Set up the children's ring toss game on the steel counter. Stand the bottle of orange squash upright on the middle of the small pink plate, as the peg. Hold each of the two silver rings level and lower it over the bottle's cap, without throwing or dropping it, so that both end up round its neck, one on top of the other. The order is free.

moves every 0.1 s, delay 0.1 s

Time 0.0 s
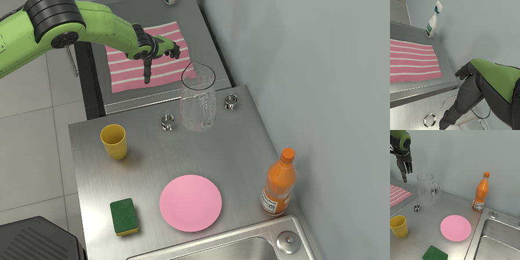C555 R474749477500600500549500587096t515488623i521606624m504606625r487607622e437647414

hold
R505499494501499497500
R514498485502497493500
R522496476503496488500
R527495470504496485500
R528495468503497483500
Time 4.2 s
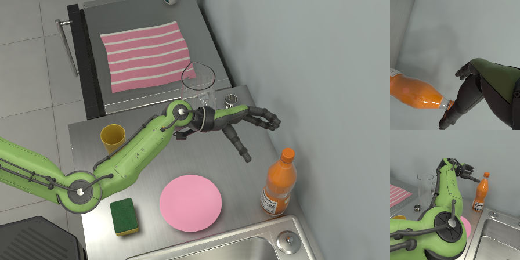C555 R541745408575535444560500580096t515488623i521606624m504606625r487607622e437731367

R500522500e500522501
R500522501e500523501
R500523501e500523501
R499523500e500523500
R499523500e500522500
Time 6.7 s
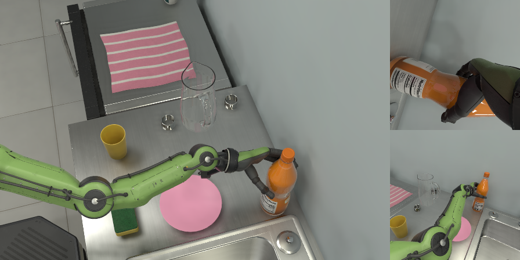C555 R557774396574534443561500579080t515499624i521594626m504595625r488595622e440754376

R500500500t500506500i500501500m500495500r500495500
Rt500506500i500501500m500499500r500495500
Rt500507500i500496500m500499500r500499500
Rt501520500i500488501m500495500r500497500
Rt502532497i500482500m500490500r500495500
Rt502535495i499481500m500489499r500494500
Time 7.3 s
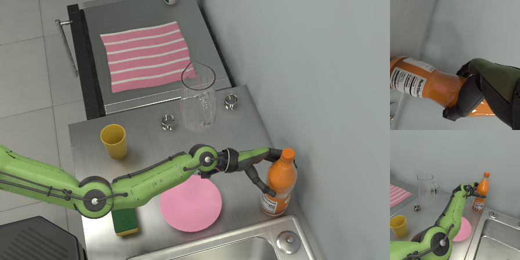C555 R557774396575534443561500579070t515506624i521591626m504592625r487591621e440754376

Ri499481499m500489499
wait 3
R500492500500501500500
R498484500500503500500
R490474502501504499500
R479467503501506499500t496534494i499480499r500494500
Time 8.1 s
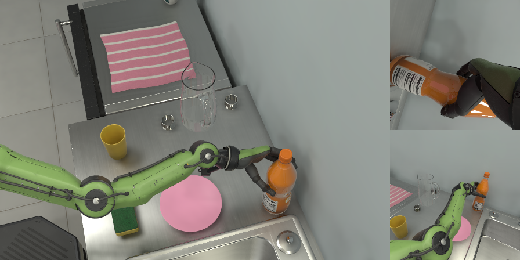C555 R557772396572535440564501577068t521507625i521591625m504591625r488589621e440754376

R464471504500508499500t493534494
R453477505500509499500
R449487506500509499500t492534494r501495500
R450494505500510500500
R450500503500510500500
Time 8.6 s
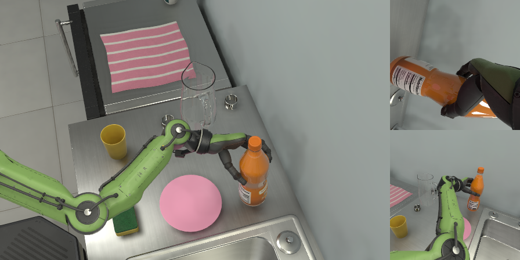C555 R536762398563534431574500567068t520507625i521590626m504590625r488589621e438748362

R449502502500510500500t492534494m501490499
R448504500500509500500
R450505499500509500500
R454507497500508501500
R459506496500507501500
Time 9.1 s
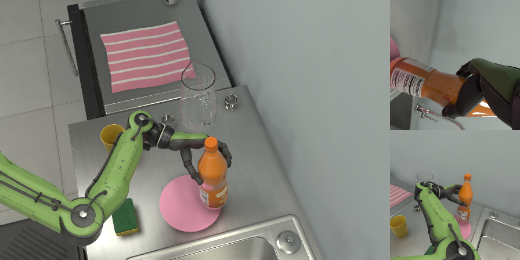C555 R509765398552534422583500555069t517506625i522590626m505591625r488590621e437743355

R467505497500505500500
R476502497500503500500
R487500498
R495498499
hold
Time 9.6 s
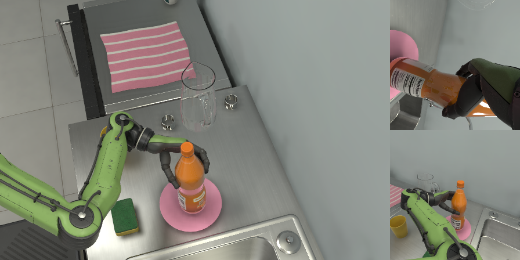C555 R497768397547534419586500550069t517506625i522590625m505591625r488590621e436742353

R499497500500501500500
R498498500
R499502500502502502500
R500506501503502503500
R500507501
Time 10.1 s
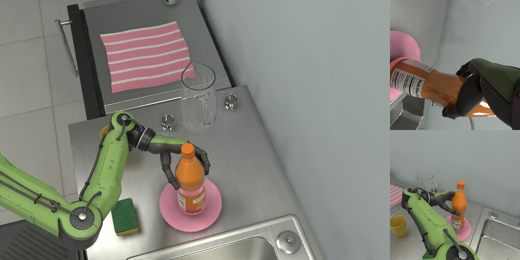C555 R497770397544536418588501548069t517506625i522590626m505591625r488590621e436744353

R498506501500499501500
R497502501500499500500t493535493i499481499
R498500500t496526497i499486500m500492500r500496500
R498500500t498509500i500495500m500497500r500498500
R498501501t501499500i500501500m500501500r500501500
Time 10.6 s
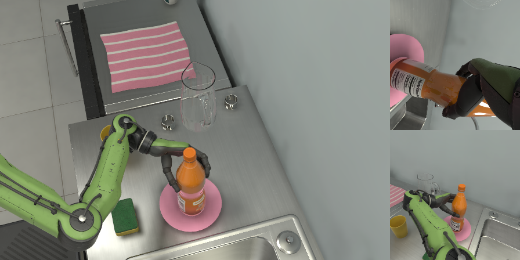C555 R497773396545538419587501549069t516506625i522590625m505591625r488590621e435746353

Rt501498500i500502500m500502500r500502500
R499501501t500497500i500503500m500503500r500503500
Rt500497500i500504500m500504500r500504500
Rt499488499i500508500m500511500r500509500
Rt499486499i499512499m500512500r500513500
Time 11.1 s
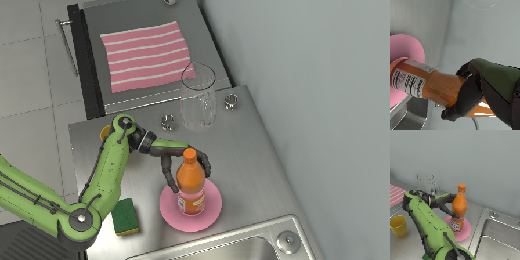C555 R497773397545538419587502549079t517501625i522595625m505595625r488595621e435746353

Rt499488499m499509500
hold
hold
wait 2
R493495511500495500500
R486490522500489500500
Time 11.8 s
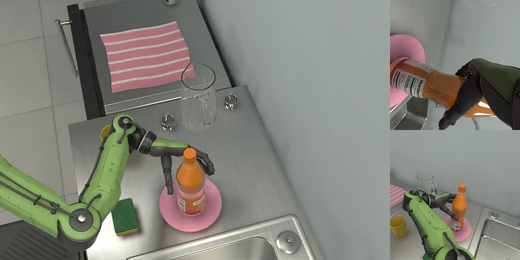C555 R497773397545538419587502549096t516488623i521606624m504606626r488607621e435747353

R482485530501486500500
R482483534504486500500
R489483535510490500500
R498484533515496501500
R503486530517500503500
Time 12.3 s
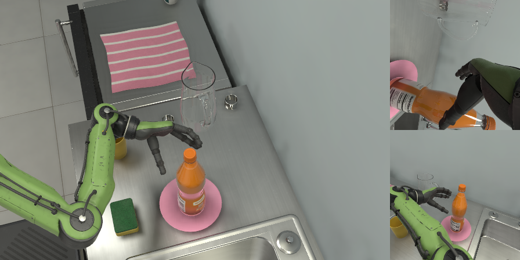C555 R490766413561543434575497566096t516488623i521606624m504606626r488607621e435749356

R506488528517502503500
R507488526517503504500
R508488525516504504500
R509488525516504505500
R509488526516504506500
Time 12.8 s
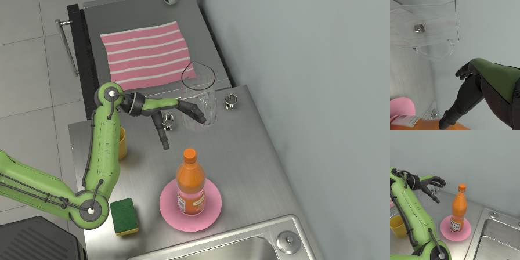C555 R493760428555566449578482560096t516488623i521606624m504606626r488607621e435762373

R509489527515505507500
R509489526515505507500
R509488527515505507500
R509488528514505508500
R508489529514505509500
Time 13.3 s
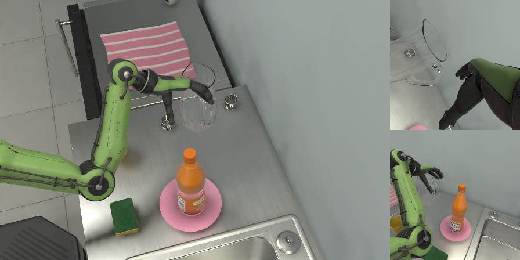C555 R497755443540585466586478546096t516488623i521606624m504606626r488607621e436764395

R508490530514505509500
R508491532513505510500
R507493533513505510500
R506495534512505511500
R505497534511505511500
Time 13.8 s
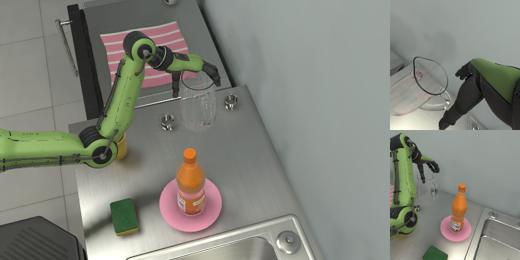C555 R501750460520597486593485533096t516488623i521606624m504606626r488607621e436756415

R504500531510505510500
R504502526508504508500
R502501515505502504500
R500500506502501501500
hold
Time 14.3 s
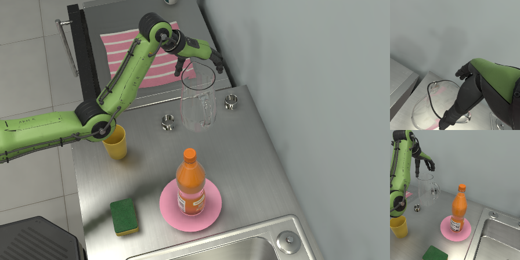C555 R503750475503600501597497524096t516488623i521606624m504606626r488607621e435746427

hold
hold
Rt500497499i500504498m500502499
Rt498489495i500512493m500508495r500505498
Rt498483490i500519488m500512492r500512493
Rt502481486i500518486m500519486r500520487
